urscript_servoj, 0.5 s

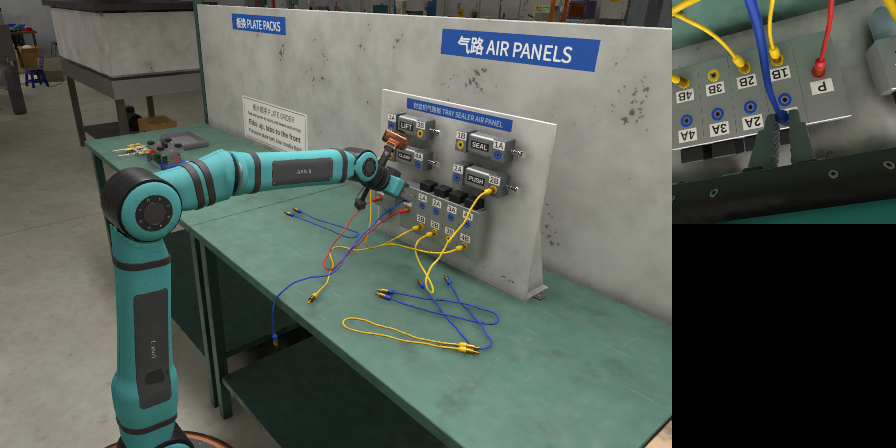R joints -25 1 98 -6 27 7, 783 319 1065, 76 30 -58, -37 93 0, 12. Base. Camera 214 -944 1597, 25 88 -41, 96 -28 0
servoj([-0.4287, 0.0176, 1.7027, -0.1055, 0.4643, 0.1213])
rq_move(227)
set_base([0.000, 0.000, 0.0000])

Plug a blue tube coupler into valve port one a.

rq_move(255)
set_base([0.000, 0.000, 0.0001])
